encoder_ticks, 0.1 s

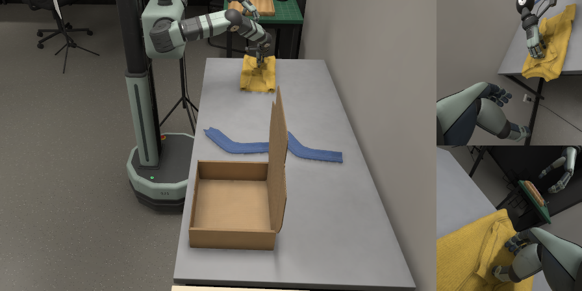R joints 105 -11 38 65 -2 -30 -71, 507 146 798, -1 1 -100, 1 100 1, 40, tips 13 12 105, 18 65 106, 4 65 105, -11 66 102. L joints 162 37 -29 106 -16 -27 -65, 457 411 927, -1 0 -100, -86 51 1, 60, tips 13 -3 105, 17 -76 105, 4 -75 106, -11 -76 102. Torso joints 651. Base. Camera 351 -1695 1702, -3 78 -63, 100 3 0
3243,1922,2484,2787,2031,1709,1244,40,13,12,105,18,65,106,4,65,105,-11,66,102,3895,2465,1716,3249,1860,1738,1310,60,13,-3,105,17,-76,105,4,-75,106,-11,-76,102,651,0,0,2048

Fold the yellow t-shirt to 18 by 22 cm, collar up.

3230,1901,2486,2755,2035,1698,1251,40,13,14,104,18,66,106,4,66,105,-11,65,102,3894,2465,1716,3249,1860,1738,1310,60,13,-3,105,17,-75,105,4,-75,106,-10,-76,102,651,0,0,2048
